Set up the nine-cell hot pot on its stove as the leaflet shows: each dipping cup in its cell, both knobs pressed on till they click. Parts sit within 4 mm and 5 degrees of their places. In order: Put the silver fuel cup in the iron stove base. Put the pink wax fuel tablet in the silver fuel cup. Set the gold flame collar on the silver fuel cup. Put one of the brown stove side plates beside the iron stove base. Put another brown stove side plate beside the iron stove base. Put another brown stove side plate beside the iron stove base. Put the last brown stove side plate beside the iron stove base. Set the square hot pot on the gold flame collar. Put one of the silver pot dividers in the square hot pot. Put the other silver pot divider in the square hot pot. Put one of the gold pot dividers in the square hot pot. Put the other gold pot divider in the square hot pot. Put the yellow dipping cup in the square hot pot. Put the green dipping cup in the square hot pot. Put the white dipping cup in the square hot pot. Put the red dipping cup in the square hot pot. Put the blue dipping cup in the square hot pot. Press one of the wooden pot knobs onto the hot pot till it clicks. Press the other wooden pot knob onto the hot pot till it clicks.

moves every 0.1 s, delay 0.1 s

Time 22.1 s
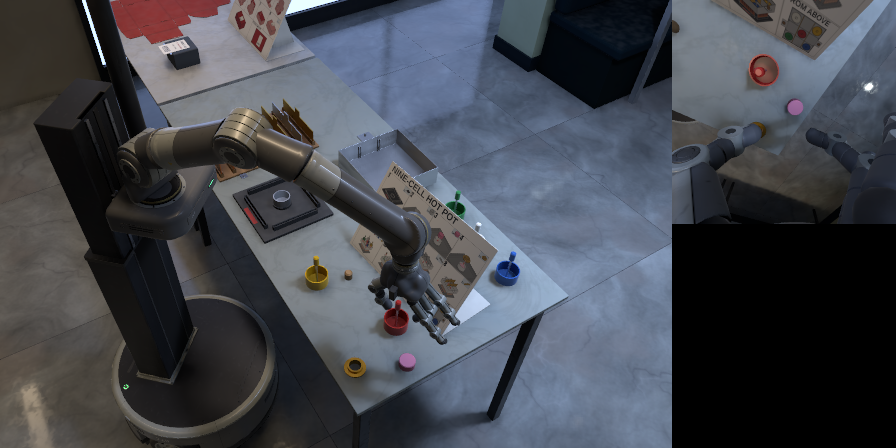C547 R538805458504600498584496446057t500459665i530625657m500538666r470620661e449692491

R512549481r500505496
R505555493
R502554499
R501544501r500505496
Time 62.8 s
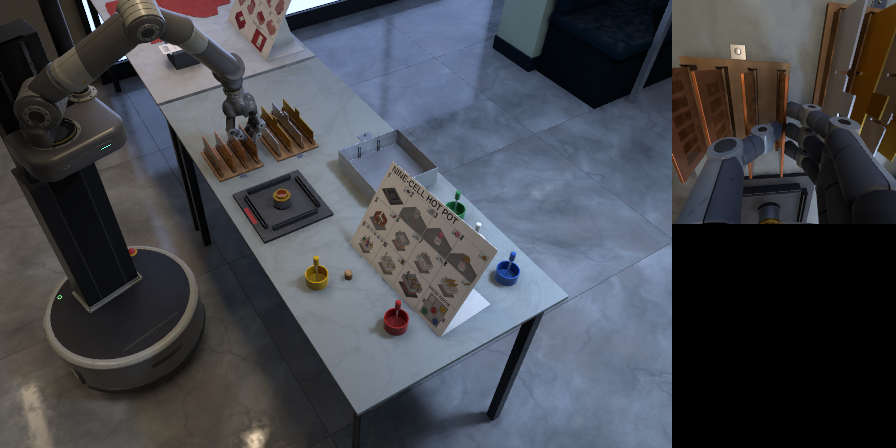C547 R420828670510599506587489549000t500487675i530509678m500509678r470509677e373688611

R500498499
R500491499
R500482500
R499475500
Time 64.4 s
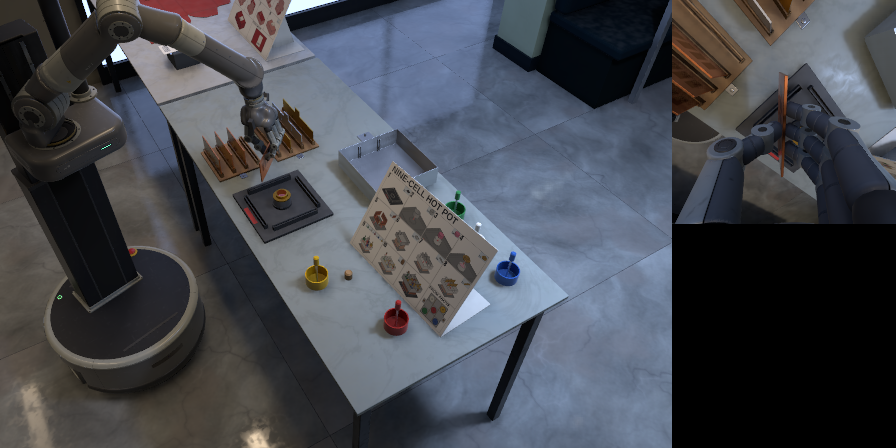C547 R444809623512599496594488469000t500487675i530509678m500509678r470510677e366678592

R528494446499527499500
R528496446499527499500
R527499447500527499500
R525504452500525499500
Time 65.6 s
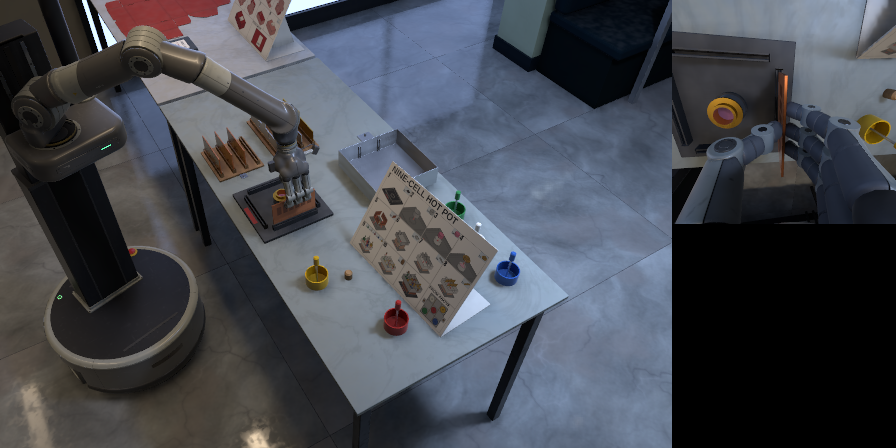C547 R465821581506599488548487413000t500487675i530509678m500509678r470510677e379697584

R500499500
hold
R500501500501501500500
R500502500501501501500
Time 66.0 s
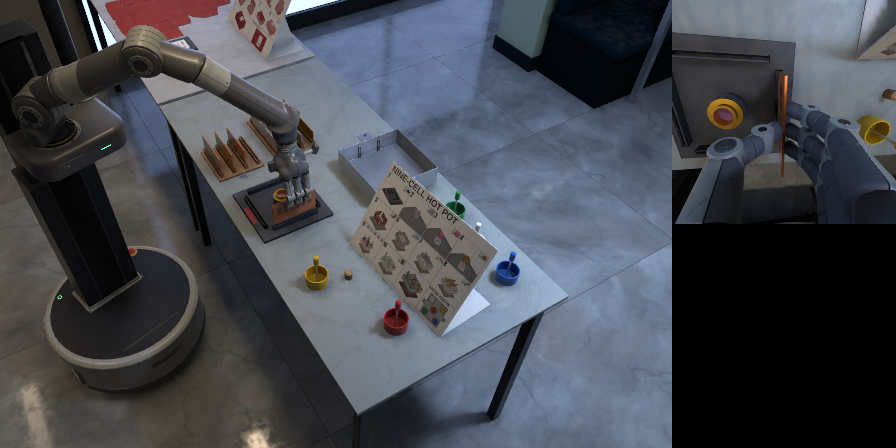C547 R465821581507599488548487413000t500487675i530509678m500509678r470510677e379697584

R501505500501501501500
R500507500
R499509500
R500509500
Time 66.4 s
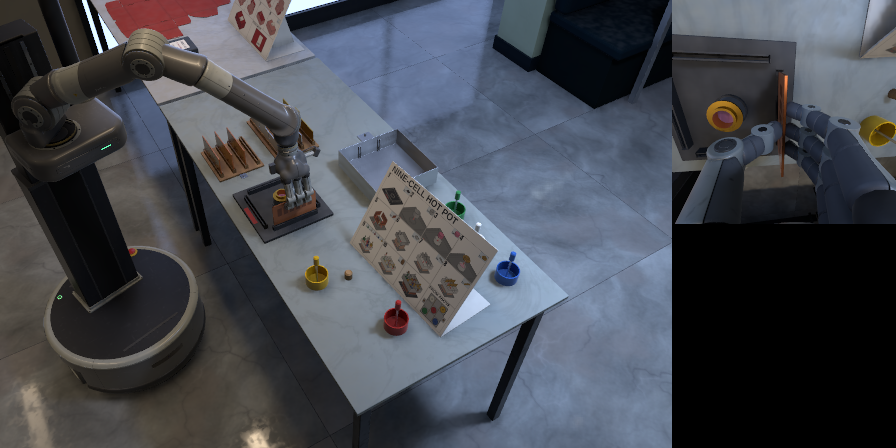C547 R465823581505599490547488413000t500487675i530509678m500509678r470510677e380699584

R500509500
R500508500
hold
hold
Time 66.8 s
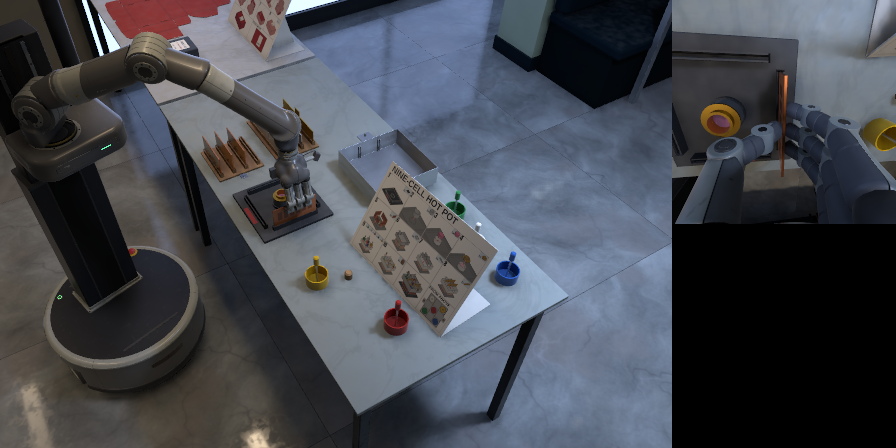C547 R465827581505599490547488412000t500487675i530509678m500509678r470510677e381701584

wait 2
R500500500t500507498i500496499m500496499r500497499
Rt500499500i500499500m500499500r500499500
Rt500499500i500501500m500501500r500502500
Rt500498500i500503500m500503500r500503500
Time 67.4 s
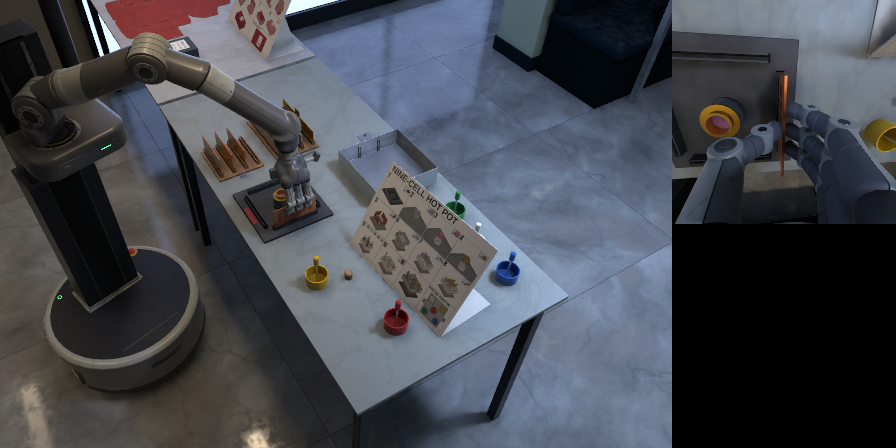C547 R465827581506599490547488413000t500486676i530509678m500510678r470510678e381701584

Rt500497500i500504500m500504500r500504500
Rt500494500i500509500m500508500r500506500
Rt500495500i500507500
Rr500504500
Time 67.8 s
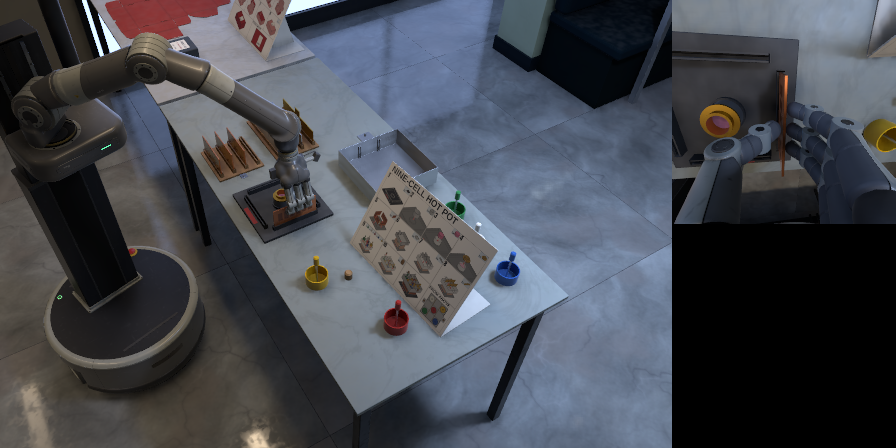C547 R465827581506599490547488413008t500483676i530513678m500514678r470514678e381701584

hold
hold
R500494500
R500485500
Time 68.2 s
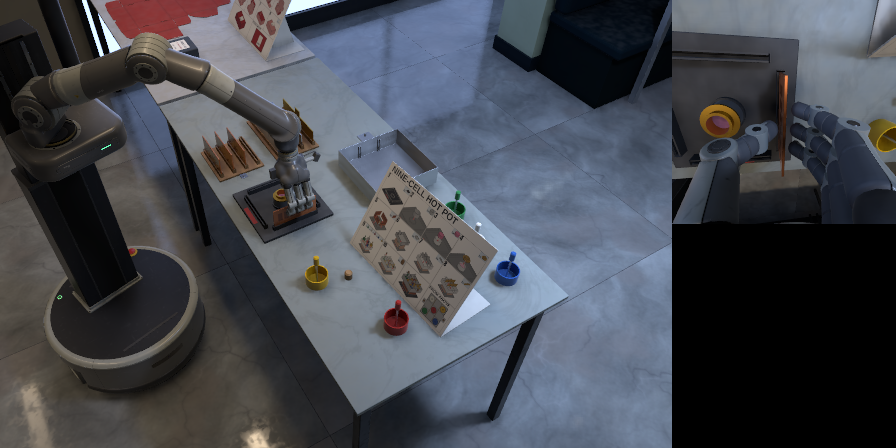C547 R465827581505599490547488413016t500479676i530518678m500519678r470518678e381701584

R499476500
R497472502500499500500
R492475511500494500500e489480500
R483483525500486500500e487477502
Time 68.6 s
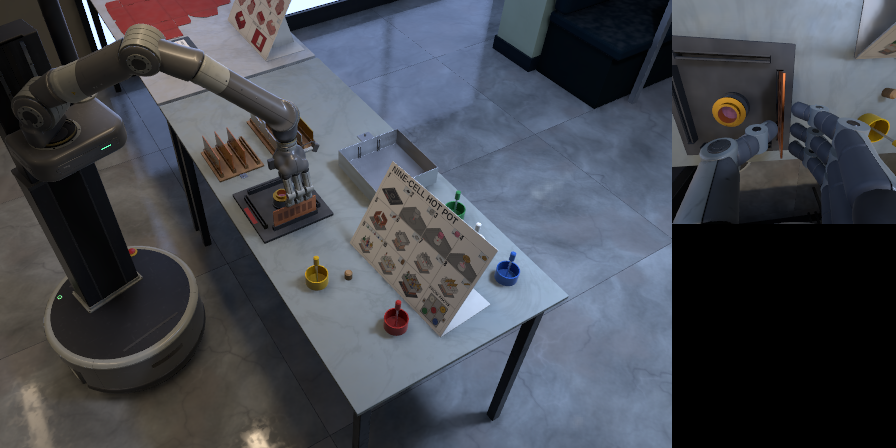C547 R465817582506599490548488413016t500479676i530518678m500519678r470518678e378695584

R474491538500479500500e485475507
R468495547499474501500e484476510
R466497551500472501500e485478511
R465498551500472501500e486480511
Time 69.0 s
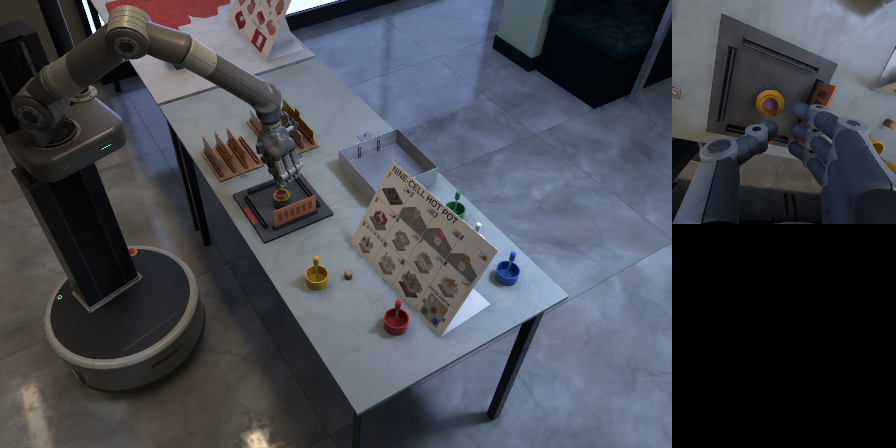C547 R453813600509599492575487435016t500479676i530518678m500519678r470518678e371685587

R465499550500472501500
R465499551500472500500
R466499552501472501500
R466499551501471501500
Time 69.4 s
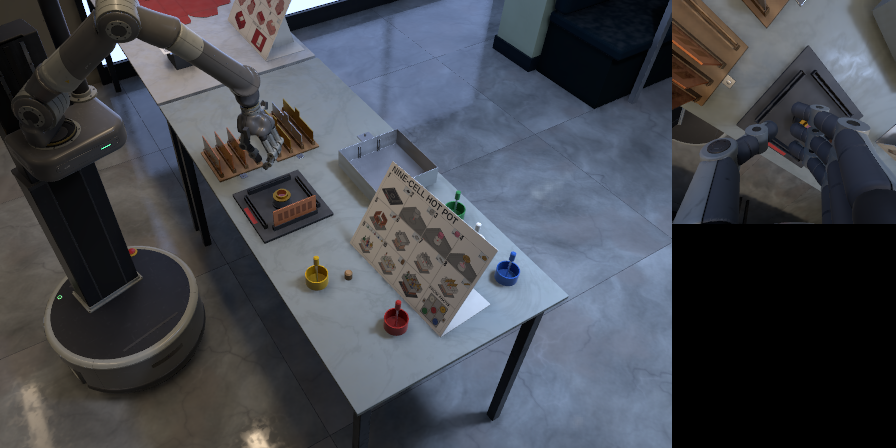C547 R438813622512599496595487472016t500479676i530518678m500519678r470518678e365677592

R466500551500471501500
R465501551500472501500
R465501551500472501500
R467502550500472500500
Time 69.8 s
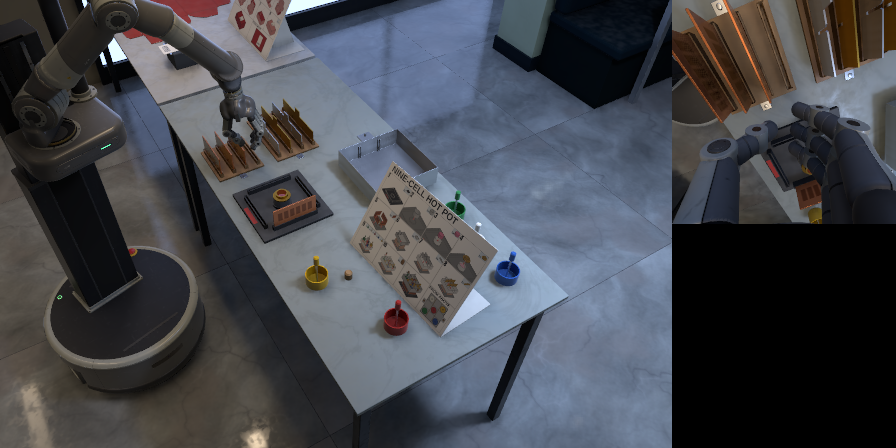C547 R423813645511599501598488516016t500479676i530518678m500519678r470518678e362673598

R471506544501476500500e503504511
R477511533501482501500
R487517520500489501500
R495525509500495500500
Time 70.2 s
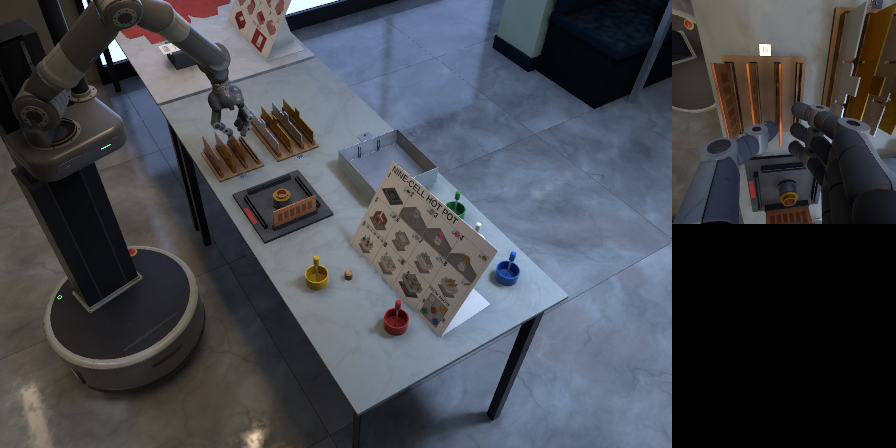C547 R411816663510599505588489547016t500479676i530518678m500519678r470518678e363674604

R499528502
R500525498
R500517499
hold
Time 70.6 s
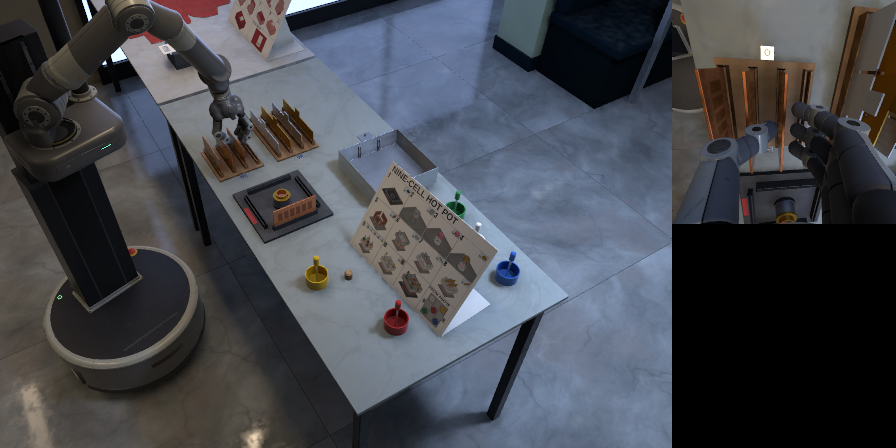C547 R411827664510599505587489549016t500479676i530518678m500519678r470518678e368681609

R499501500
hold
hold
hold
Rt500506500i500494500m500494500r500496501
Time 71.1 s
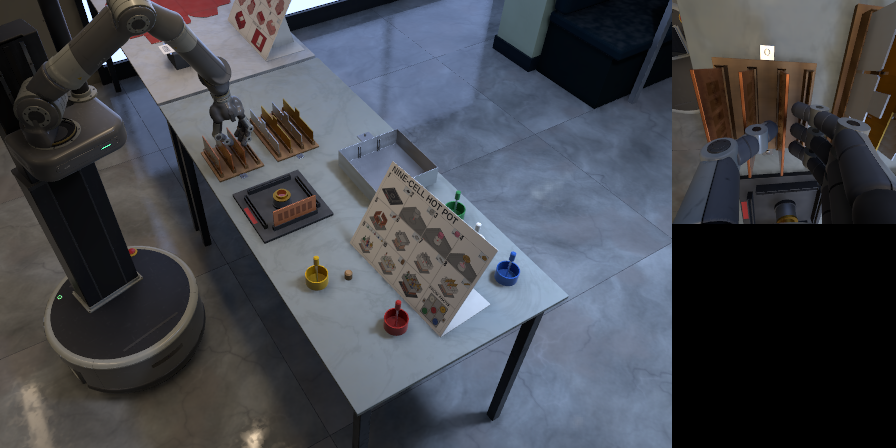C547 R410828664510599505587489549016t500479676i530518678m500519678r470518678e369682610

hold
Ri500494500m500494500r500495500
Rt500506500i500494500m500494500r500493500
Rt500505500i500494500m500494500
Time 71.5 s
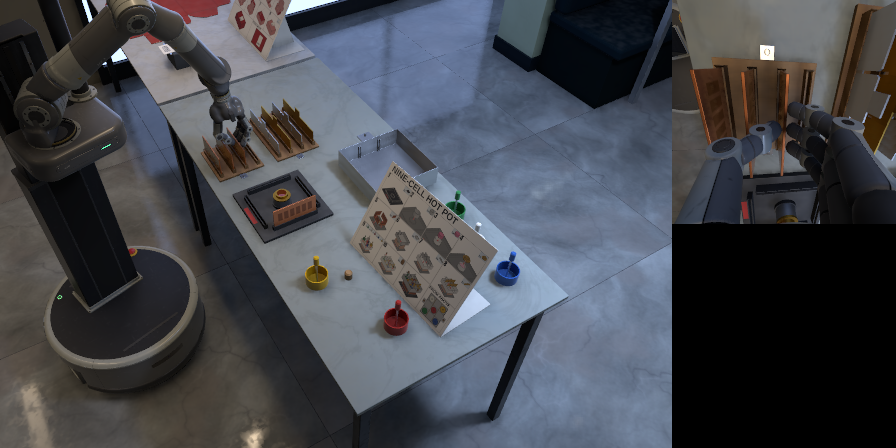C547 R410828664510599505587489549005t500485676i530512679m500513679r470514679e369682610

Rt500506500m500495500r500494500
Rt500504498i500497498m500498498r500498498
Rt500509495i500495497m500495497r500496497
Rt500514492i500493496m500493496r500494496
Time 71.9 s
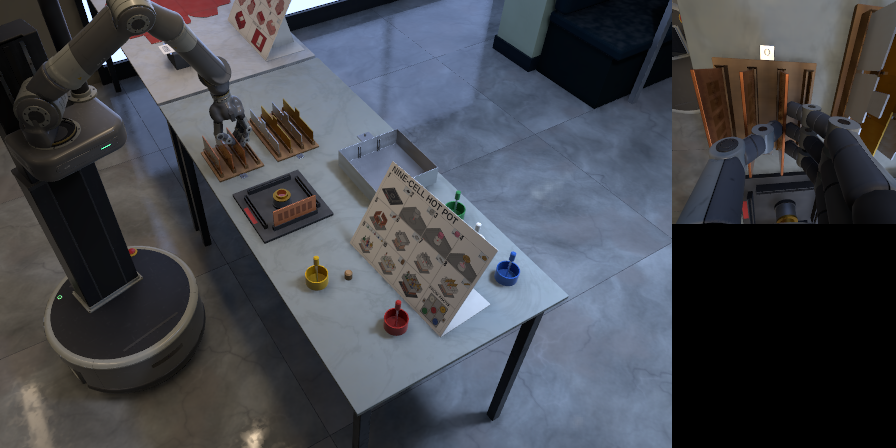C547 R410828664510599505587489549000t500487677i530510679m500510679r470511679e369681610

Rt500514493m500492497r500493497
Ri500492497
hold
Rm500492497
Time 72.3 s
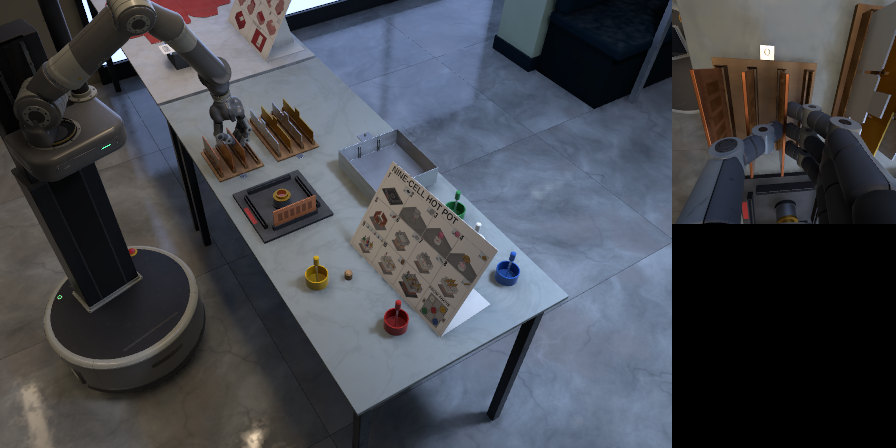C547 R410828664510599505587489549000t500488675i530509678m500510678r470510678e369682610

hold
hold
hold
hold
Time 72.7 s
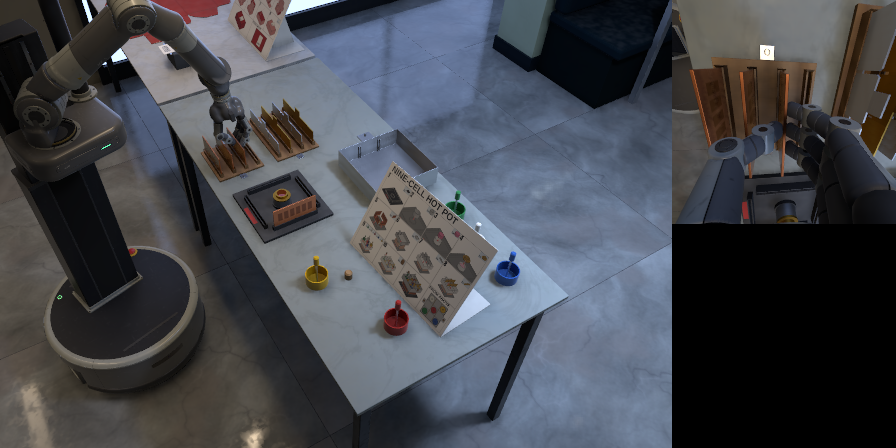C547 R410828664510599505587489549000t500488675i530509678m500510678r470510678e369682610

hold
hold
hold
hold
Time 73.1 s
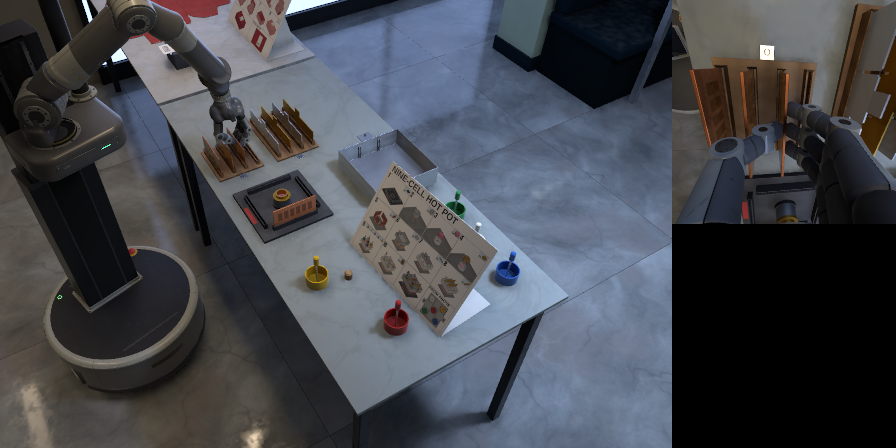C547 R410828664510599505587489549000t500488675i530509678m500510678r470510678e369682610

hold
hold
hold
hold
